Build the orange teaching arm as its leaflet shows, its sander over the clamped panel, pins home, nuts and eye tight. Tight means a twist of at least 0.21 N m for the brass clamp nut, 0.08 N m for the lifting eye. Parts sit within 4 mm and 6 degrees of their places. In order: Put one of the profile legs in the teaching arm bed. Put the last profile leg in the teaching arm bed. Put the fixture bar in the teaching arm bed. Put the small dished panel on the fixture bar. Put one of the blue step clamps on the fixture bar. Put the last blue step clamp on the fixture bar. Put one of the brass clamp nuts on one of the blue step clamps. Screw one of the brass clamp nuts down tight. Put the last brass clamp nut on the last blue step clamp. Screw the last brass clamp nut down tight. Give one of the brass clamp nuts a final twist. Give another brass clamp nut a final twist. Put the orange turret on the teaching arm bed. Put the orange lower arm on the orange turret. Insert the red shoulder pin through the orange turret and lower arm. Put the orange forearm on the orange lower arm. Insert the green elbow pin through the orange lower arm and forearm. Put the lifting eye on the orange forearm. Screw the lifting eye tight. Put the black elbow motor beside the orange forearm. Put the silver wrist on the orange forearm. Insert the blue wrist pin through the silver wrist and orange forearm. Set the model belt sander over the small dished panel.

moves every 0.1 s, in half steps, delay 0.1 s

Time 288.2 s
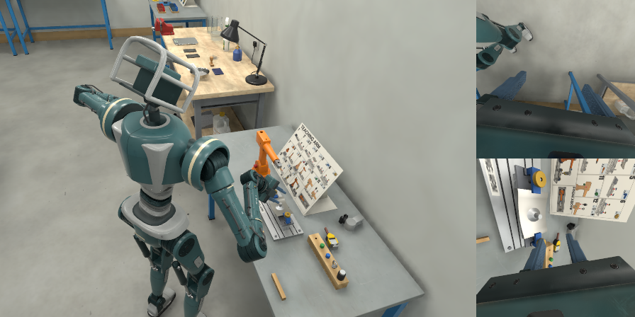C538 R562761502564574521557436551041e525727414 L404764594500600500485500599110e335683580

R570538428478488538500e534424463
R576538431478486540500e536432480
R581536432479486542500e541440497
R587536432479484542500
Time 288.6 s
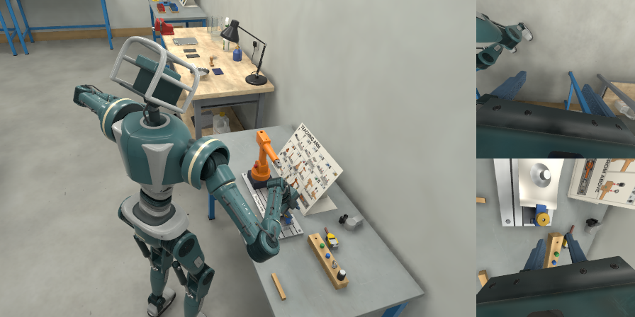C538 R574768489543589514565459564041e530715409 L404764594500600500485500599110e335683580

R584538435482484542500
R581538437483484541500
R575538440486486535500
R568540447489490524500
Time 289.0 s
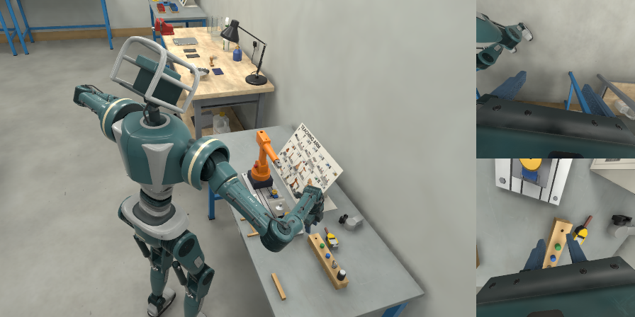C538 R594777474510599503564491576041e543706417 L404764594500600500485500599110e335683580

R551542460494494514500
R530538477
R514528489499500501500
R504514496
